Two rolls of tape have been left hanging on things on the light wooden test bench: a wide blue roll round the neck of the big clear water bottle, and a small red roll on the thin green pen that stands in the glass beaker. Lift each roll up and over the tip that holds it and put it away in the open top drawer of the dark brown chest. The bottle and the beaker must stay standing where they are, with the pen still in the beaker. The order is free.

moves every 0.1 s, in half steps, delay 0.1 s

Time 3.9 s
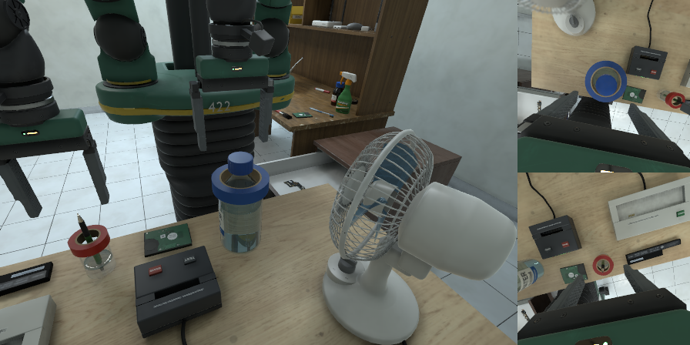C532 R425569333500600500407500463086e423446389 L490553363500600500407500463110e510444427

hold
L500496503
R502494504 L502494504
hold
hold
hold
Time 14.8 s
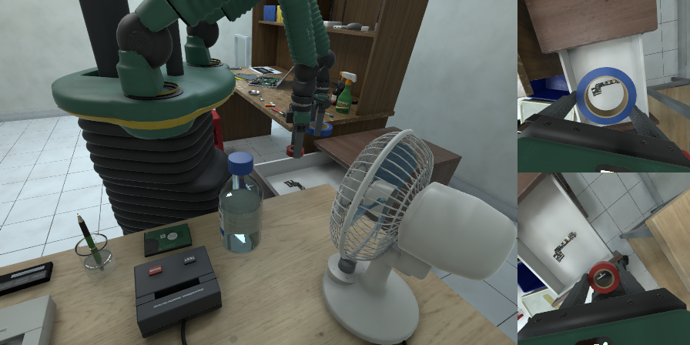C532 R536606452499600500500500400060e504473420 L564607506500600499501499400109e519474508

R509586560500494497500e528584554 L527586548501496498500
R509592550 L523590540501496498500
R507598539e523598538 L518596530
R504600529501498498500e524604514 L514598522
R503604519e519608504 L508600513500498497500
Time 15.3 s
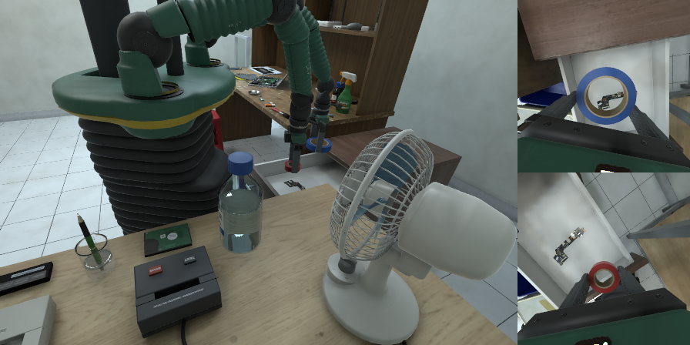C532 R538631465499600499503499400060e511498431 L570632516499600500503500400109e527498514

R504606508502498497500e514612500 L505602506
R502606501 L503604500
R501604498e496612502 L500602497
R501604496e488616496 L498600496
R501596496e480612493 L500590497
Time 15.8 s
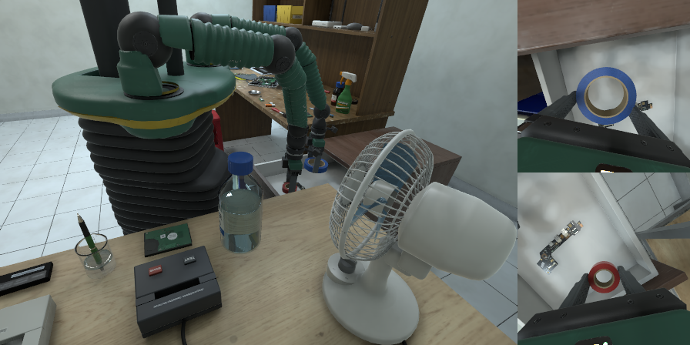C532 R538660467499600500504500400060e511528431 L570661518499600499504499400109e528526515

R502576497 L501572496
R502556497 L501552496
R502538497 L500534497
R500524497 L498522499501500498500
R500510497 L498510499
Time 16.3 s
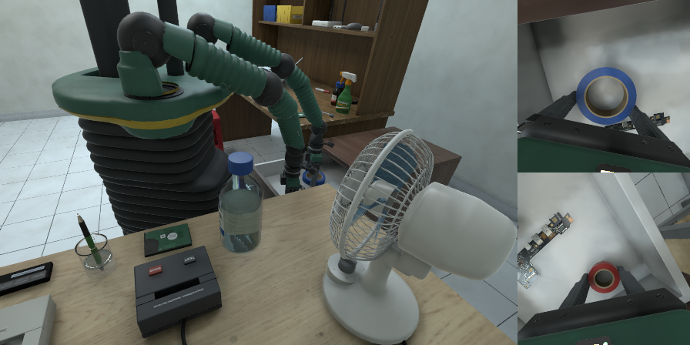C532 R538675467500600500504500400060e505545431 L571675517500600499504500400109e523544513

hold
hold
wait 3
R500496497
hold
hold
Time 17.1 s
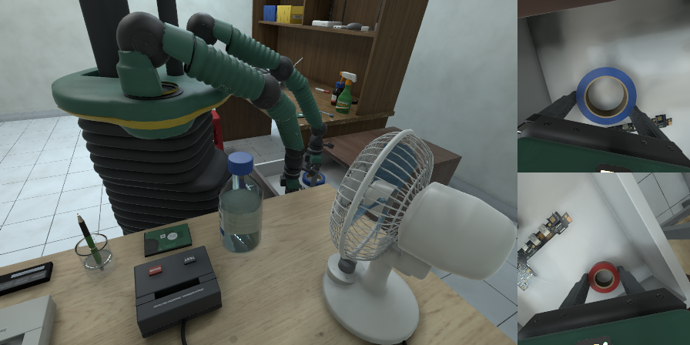C532 R538676466500600500504500400060e505546431 L571675517500600500504500400109e523544513

hold
R498496499500500500525 L498498499500500500510
hold
hold
hold
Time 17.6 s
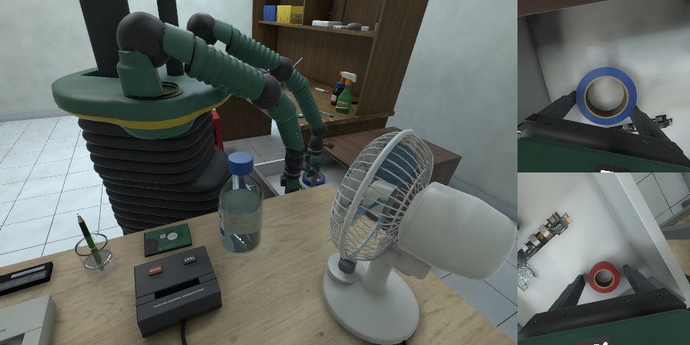C532 R539676466500600500504500400085e505546431 L571676517500600500504500400110e523545513

R497494498 L497492498
R496482499 L490484498
R497466500 L482468497
R497440500 L482442497
R497418498e531420490 L487418498
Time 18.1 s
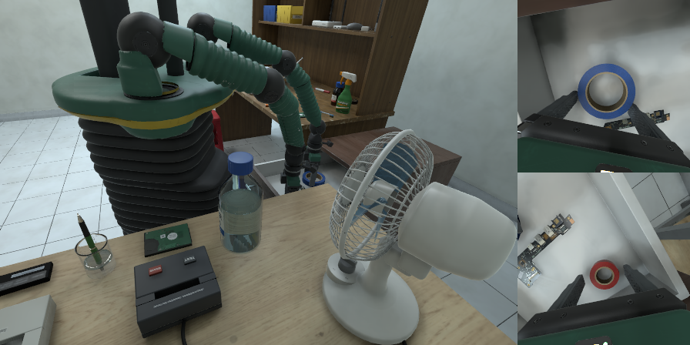C532 R538669467500600500504500400085e508537431 L568670517500600500504500400110e527534514

R497402498 L493400500
R497394498 L496392499
R498390499 L498388499
R498392499 L496390499
R497400498 L496396499
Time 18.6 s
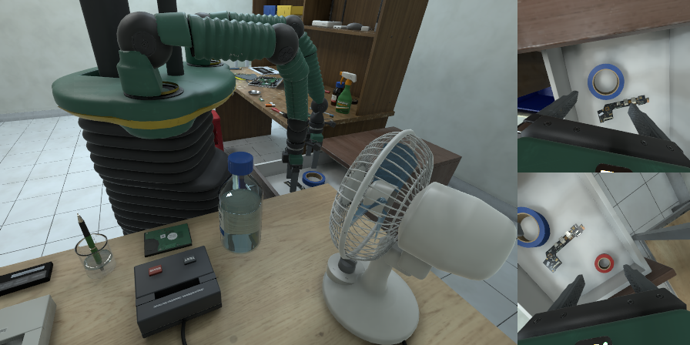C532 R538643467501600500504500400085e513510428 L568643517501600500504500400110e529506515

R496412499e500436478 L497410498
R497434500 L498432499
R498456499 L498456499
R498478499 L500478497
hold
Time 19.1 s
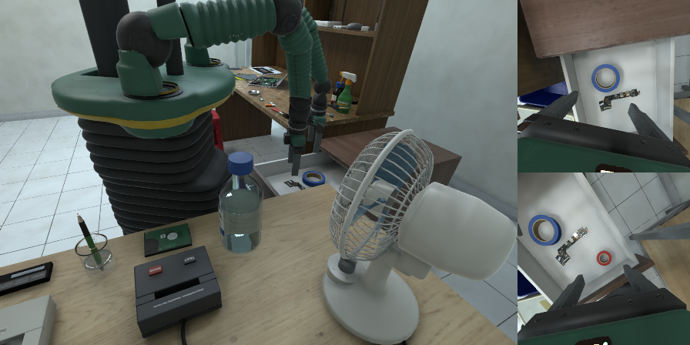C532 R538628467500600500504500400085e512498425 L567628517500600500504500400110e526492515

hold
hold
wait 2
L497496498
L495496497
hold
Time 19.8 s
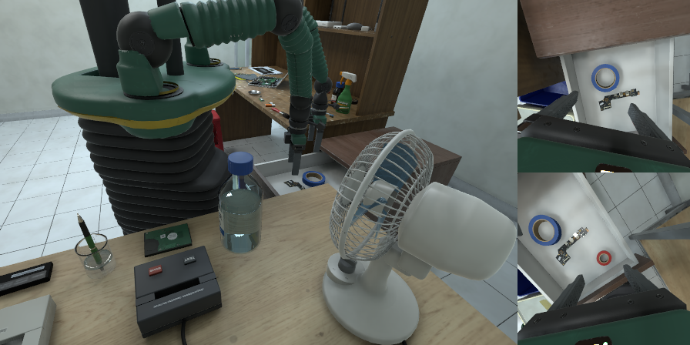C532 R538628467500600500504500400085e513498425 L567628517500600500504500400110e526492515

hold
hold
hold
hold
L498496499
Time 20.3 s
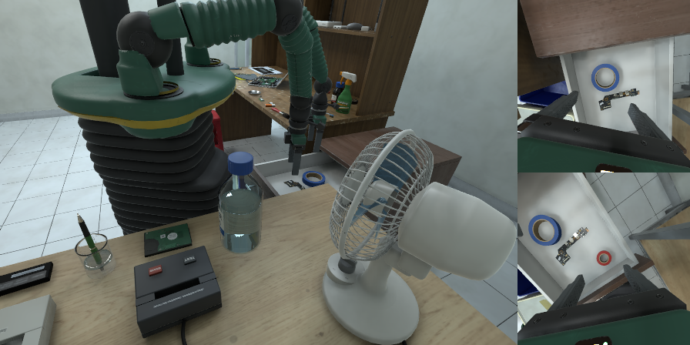C532 R538628467500600500504500400085e513498425 L567628517500600500504500400110e526492514

hold
hold
hold
hold
hold
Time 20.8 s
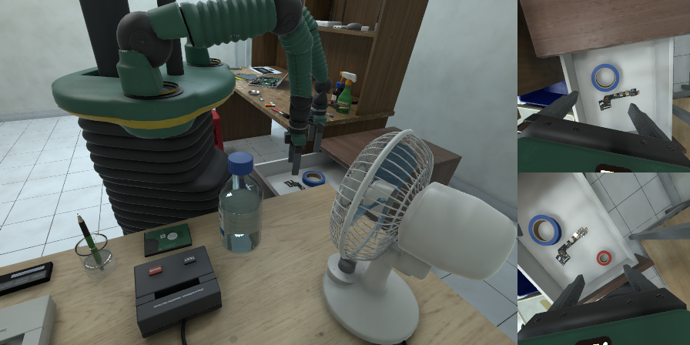C532 R538628467500600500504500400085e513498425 L567628517500600500504500400110e526492515

done
